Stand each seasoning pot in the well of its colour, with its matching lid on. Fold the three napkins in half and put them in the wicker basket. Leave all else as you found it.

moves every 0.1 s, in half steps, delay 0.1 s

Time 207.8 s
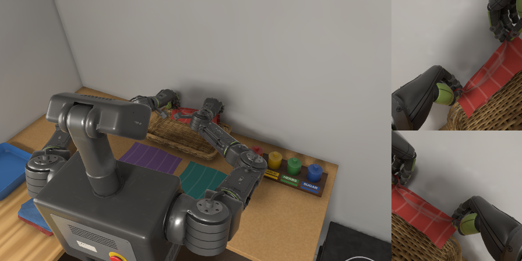C541 R505708517521584549525446581000t516544622i521558625m504558625r488553622l472556609e528676407 L464712539531584544445554436000t516459623i522446626m504448624r487453622l472451610e378672454

L502502499
R501500497
hold
hold
hold
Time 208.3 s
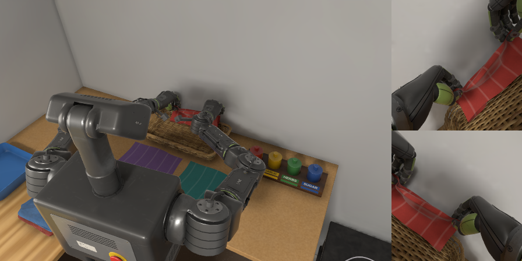C541 R505710518522583551525445580000t516544622i521558625m504558625r488553622l472556609e527677407 L464714540531584545446555436000t516459623i522446626m504448624r487453622l472451610e379674453

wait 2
R503498496 L503500496
R503502496 L503504496
R501510497 L500508496
R500516496498498501500 L498512496
R498520492496498502500 L499518494499498503500
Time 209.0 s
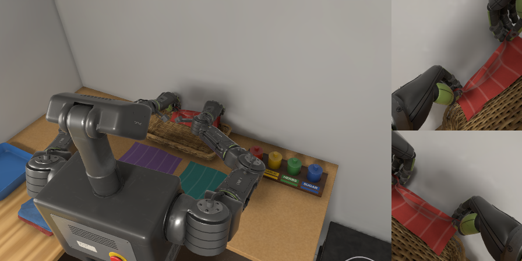C541 R505711518522583551525445580000t516544622i521558625m504558625r488553622l472556609e527678407 L465715540531584545446555436000t516459623i522446626m504448624r487453622l472451610e380675453

R498520488497500504500 L497518490
R495512482496500505500 L494512485496500505500
R492502477491500505500 L491504480493500504500
R488498473491500505500 L491496478493500504500e485476506
R488498473491500505500 L490500476491500505500e485474506
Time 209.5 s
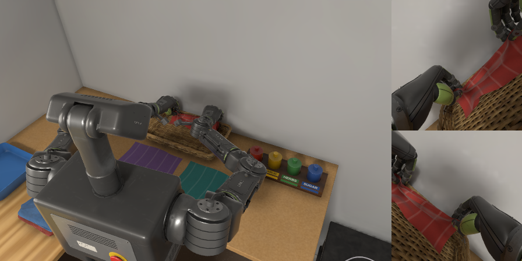C541 R503716514519587546526451583000t516544622i521558625m504558625r488553622l472556609e528680405 L463720537528586542445551434000t517459623i522446626m504448624r487453622l472451610e378676452

R489500474491500505500 L488496477491500505500
R489500474491500505500e509494500 L491500475491500505500
R489498474491500505500 L491496478491500505500
R489496474491500505500 L490496476491502505500
R489498474491500505500 L490496476491500505500
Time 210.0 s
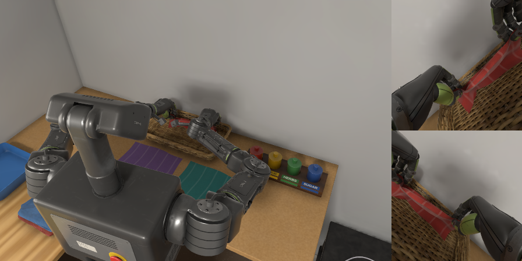C541 R499716507515591539528459587000t516544622i521558625m504558625r488553622l472556609e531679404 L460720531525590535442542430000t517459623i522446626m504448624r487453622l472451610e373671453

R489502474491500505500 L490500476491500505500
R490504476489500506500 L491502478491500505500
R491506478489500506500 L491504480491500505500
R491510480489500506500 L495504482490500507500
R492514481488500507500 L496506484490500507500
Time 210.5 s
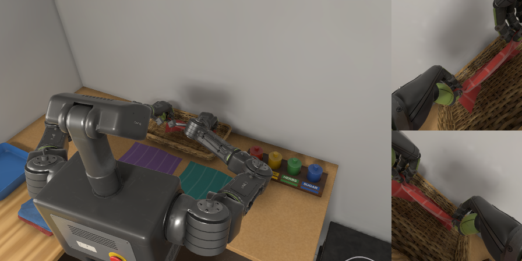C541 R496718501510595530529468590000t516543622i521558625m504558625r488553622l472556609e532679403 L456721525520594527441534427000t517459623i522446626m504448624r487453622l472451610e370667453

R492514481488500507500 L494508485489500506500
R491514480489500506500 L494508485489500506500
R491514482489500506500 L493508483489500506500
R493518483490500507500 L493508483491500505500
R494520485490500507500 L494512485491500505500
